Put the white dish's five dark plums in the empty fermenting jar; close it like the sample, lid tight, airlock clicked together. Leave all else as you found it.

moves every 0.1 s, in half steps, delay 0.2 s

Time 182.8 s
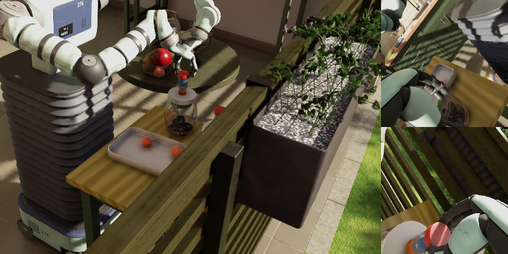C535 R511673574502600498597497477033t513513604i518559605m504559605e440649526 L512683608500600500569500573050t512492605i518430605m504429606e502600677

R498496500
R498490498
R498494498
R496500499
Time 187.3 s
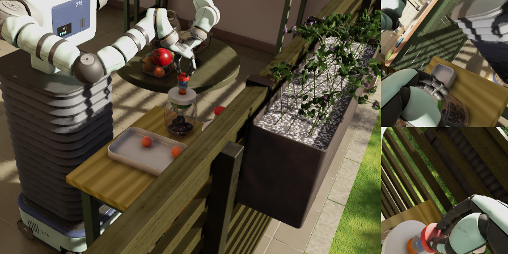C535 R510672574500600500597500477013t513527604i517552605m504554605e440648526 L511683608500600500569500573050t512492605i518430605m504429606e502600677

R496486499500500500500t498497501
R494484501t498499500i501503500m500503501
Rt500501499i499501499m501502499
R494494501m501501499
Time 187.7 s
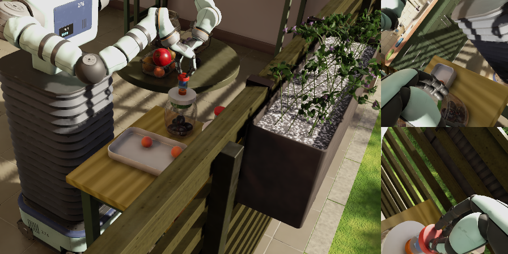C535 R511670574500600500597500477015t512524605i519552606m502553607e440647525 L512683608499600500569501572050t512492605i518430605m504429606e502600677

hold
Rt501498500i500502500m501501500
R498496498t501492500i500508500m500507499
R498492500t500487500i500513500m500512499
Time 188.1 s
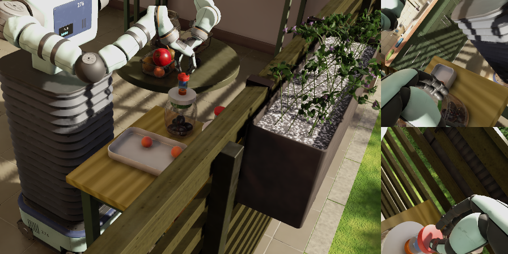C535 R511670574500600500597500477015t512526604i518553605m503554606e440647525 L512683608500600500569500573050t512492605i518430605m504429606e501600677

R498490500t500487500i500513500m500512500
hold
R496496499m500504500
hold
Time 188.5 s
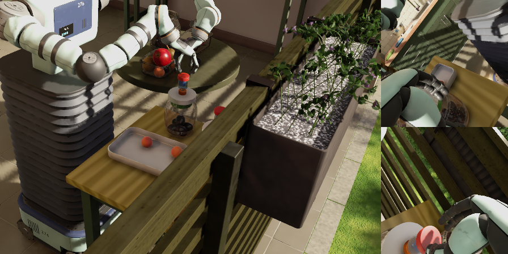C535 R511669574500600500597500477040t513513605i518566605m503566605e441646525 L512683608500600500569500573050t512492605i518430605m504429606e501600677

hold
R496500499
R496504499
R498506500
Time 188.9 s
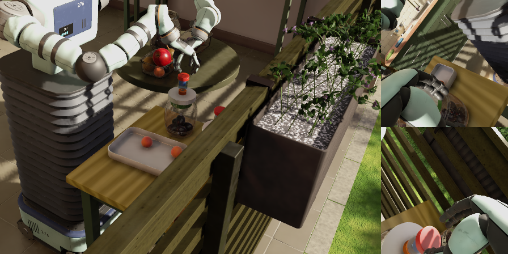C535 R511669574500600500597500477045t513511605i518568605m503568605e441646525 L512683608500600500569500573050t512492605i518430605m504429606e501600677

R498512500
R496518499
R496522499
R496522499
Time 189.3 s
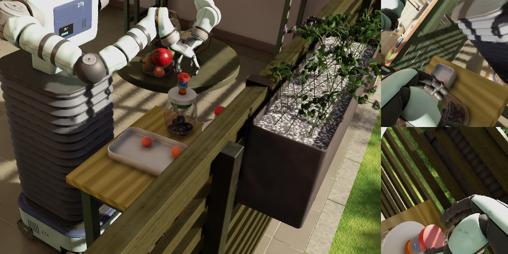C535 R511672574500600500597500477045t513511605i518568605m503568605e440648525 L512683608500600500569500573050t512492605i518430605m504429606e501600677

R496512499
hold
hold
hold
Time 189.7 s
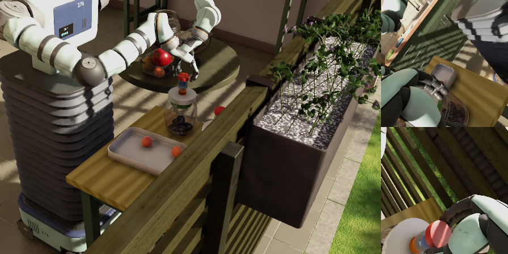C535 R511675574500600500597500477045t513511605i518568605m503568605e439650525 L512683608500600500569500573050t512492605i518430605m504429606e501600677

Rt500506500i500495500m500495500
hold
Rt500506500i500495500m500495500
Rt500499500i500495500m500495500
Rt500499500i499500500m500495500
Rt500504500i500499500m500501500
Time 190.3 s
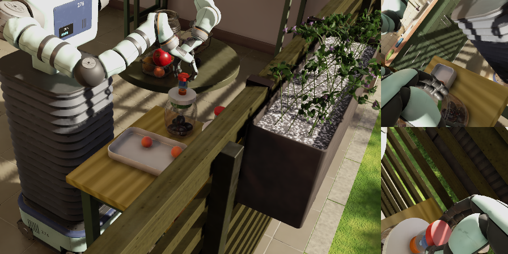C535 R511675574500600500597500477037t513513605i518563605m503562605e439650525 L512683608500600500569500573050t512492605i518430605m504429606e501600677

R496494501
R496490501i500498500m500501500
R496488499t500504499m500499499
hold
R498492500
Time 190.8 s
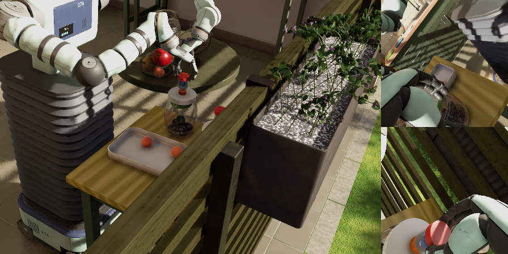C535 R511675574500600500597500477036t513515605i518563606m503564605e439650525 L512683608500600500569500573050t512492605i518430605m504429606e501600677

hold
hold
R496484499m500499500
R496474499t500501500i500499500
R496464501t500499500i500501500m500501500
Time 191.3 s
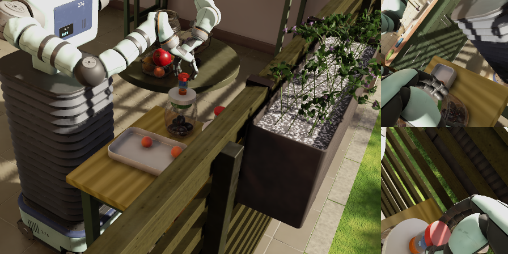C535 R511674574500600500597500477036t513514605i518563606m503564605e440650525 L512683608500600500569500573050t512492605i518430605m504429606e501600677

R489458502
R475456503t500494500i500507500m500507500
R460454508t500489500i500512500m500512500
R445462511t500485500i500515499m500515500
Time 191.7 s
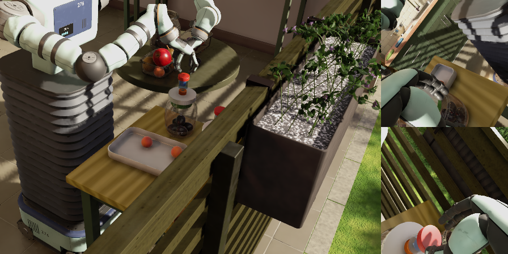C535 R509666575500600500597500477040t513513605i518565606m503566605e440645525 L512683608500600500569501573050t512492605i518430605m504429606e501600677

R436472513
R442480514
R455486511i500502500
R474492505
